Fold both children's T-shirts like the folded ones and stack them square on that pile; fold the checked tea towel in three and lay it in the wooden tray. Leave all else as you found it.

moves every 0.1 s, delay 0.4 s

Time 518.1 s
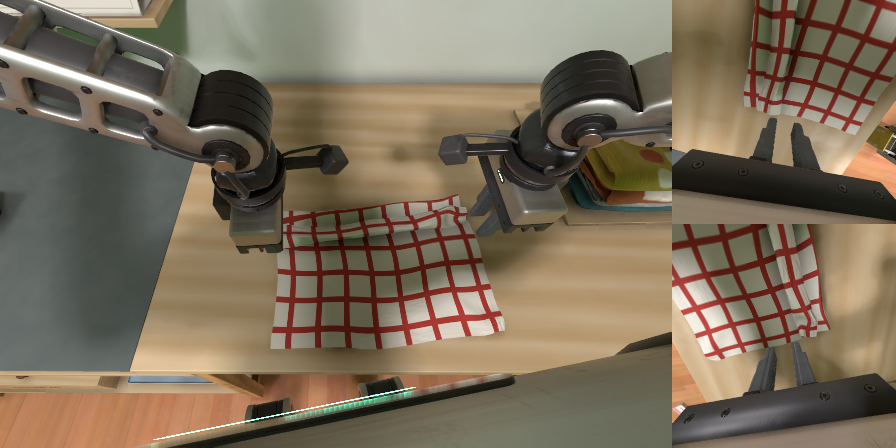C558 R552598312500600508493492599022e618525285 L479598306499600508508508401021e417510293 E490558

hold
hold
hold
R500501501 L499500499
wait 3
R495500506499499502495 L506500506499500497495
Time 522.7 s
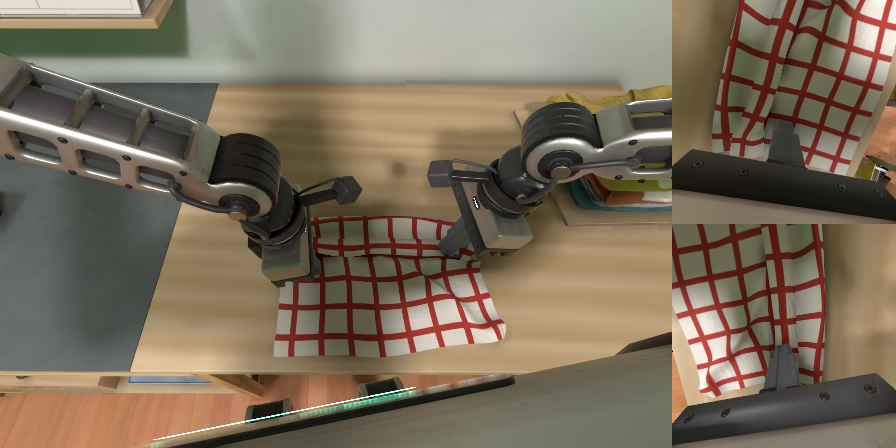C558 R542610308478597498490499599000e618531286 L493611300523597502510500400000e416524294 E490558

R501491495 L498491496
R501492497 L499492496
R501494498 L499494498
hold
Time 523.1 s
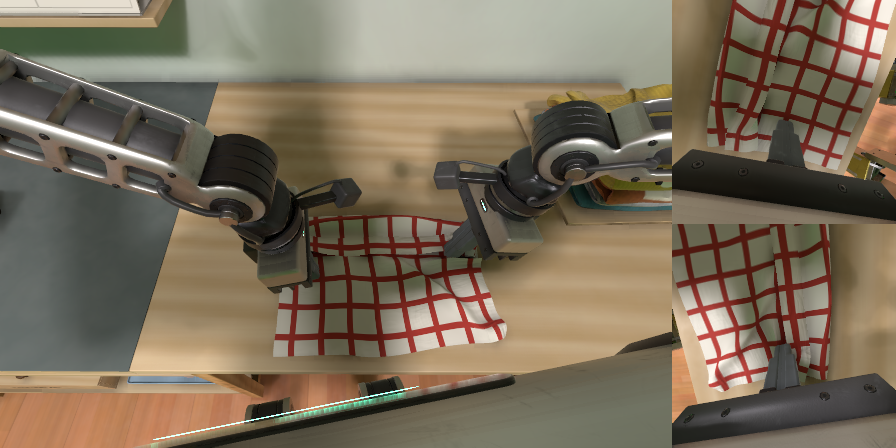C558 R543608306478597498490499599000e619529284 L492608298523597502510500400000e415521294 E490558

hold
R500500500
hold
R501499499500500499539 L499499499500501501539
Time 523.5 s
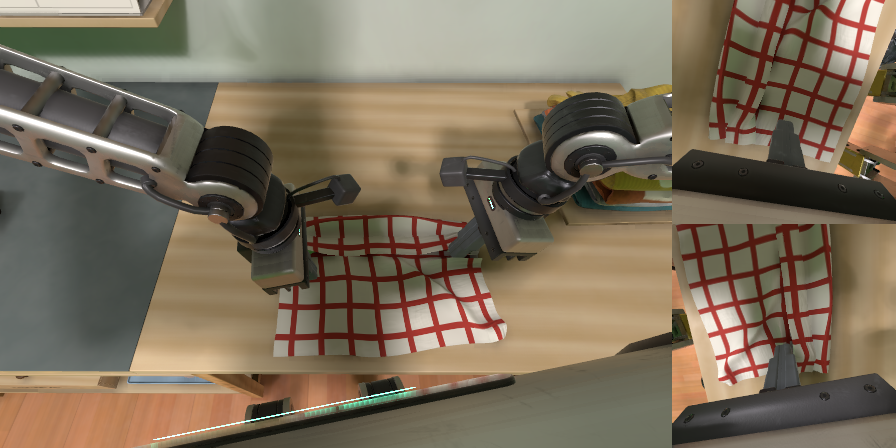C558 R544604304478597498490499599000e620528282 L492604296523597502510500400000e414519293 E490558

R505495498500501496500 L495496499500502505500
R509490496500501492500 L491492500500502508500
R511492494500501490500 L490494501500502510500
R510496493500502490500 L491498501500503511500
R510502493501502490500 L492503501499504511500
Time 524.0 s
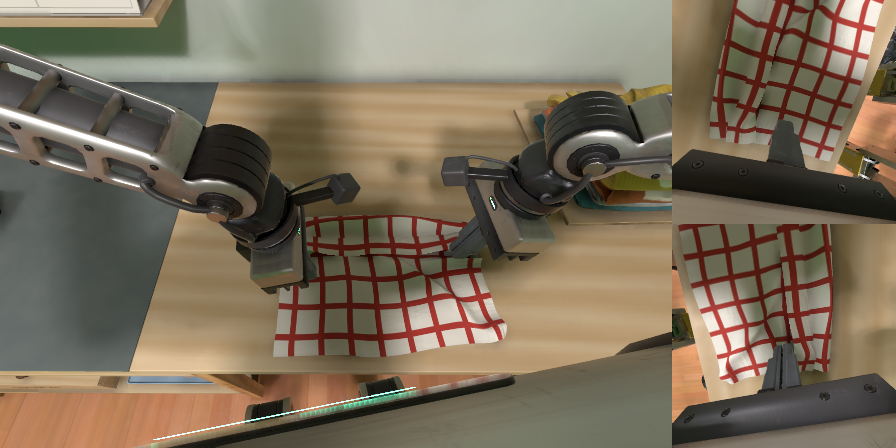C558 R544604304478598498490500599015e620528281 L491604296523597502510500400000e414519293 E490558

R509504493501502490500 L492505502499503510500
R506504495
R502501498500500498500 L498501501500501502500
hold
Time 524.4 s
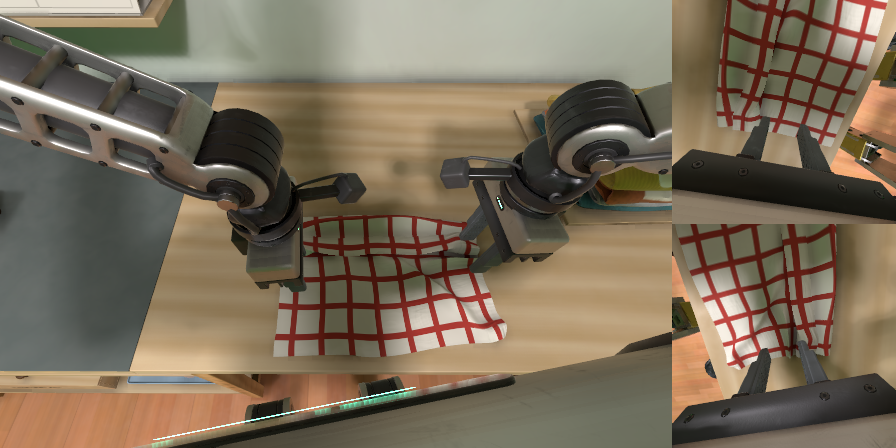C558 R548601302491600499492501600039e620527283 L488602296509600501506501400039e418515295 E490558

hold
R500503499500500500497 L500503501500500500497
R501505497 L500506502
R502508495 L499508502500499500500
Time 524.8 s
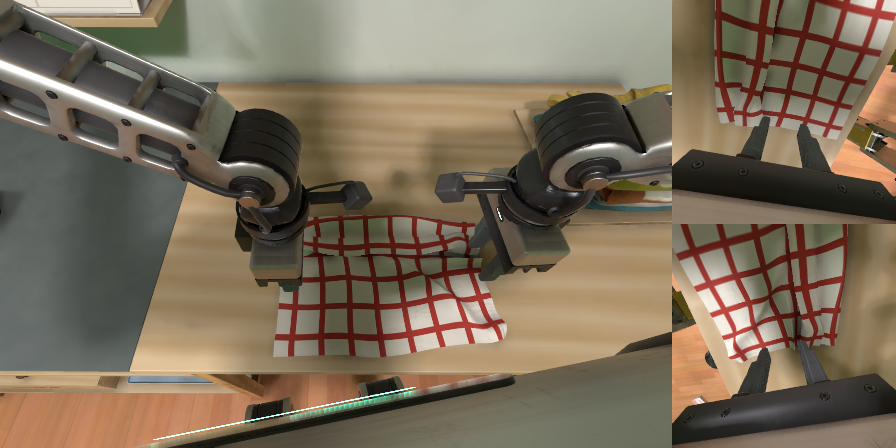C558 R551602300500600500494500600039e619528285 L485603297500600500502500400039e422514296 E490558

R502509495 L499509502
R501510496 L499509502
R500510499 L500510501
R500511500 L500510500
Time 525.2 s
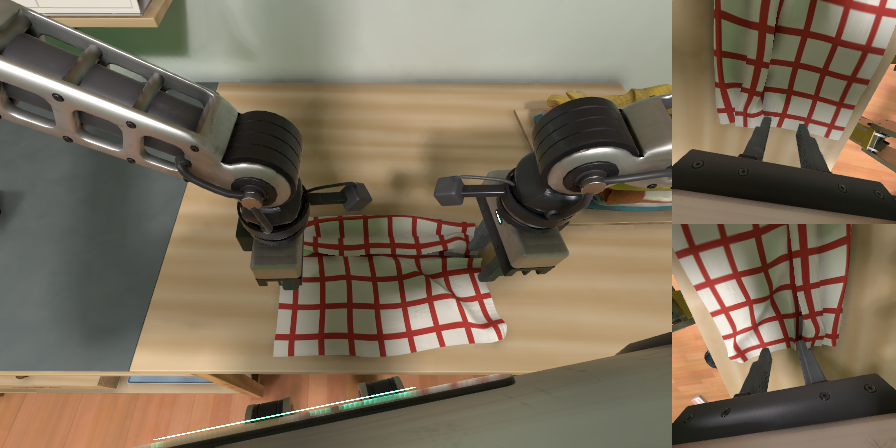C558 R551603299500600500494500600036e618528285 L485605297500600500502500400036e422515296 E490558

R500511500 L500509500
R500509500 L500507500
R501508500 L500505500
R500505500
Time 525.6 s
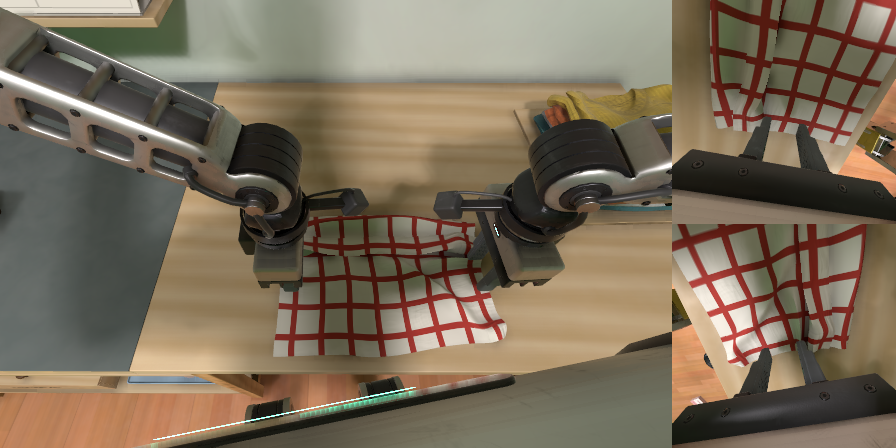C558 R551607298500600500494500600036e618530285 L485608298500600500503500400036e423517297 E490558

L500501500
hold
hold
hold
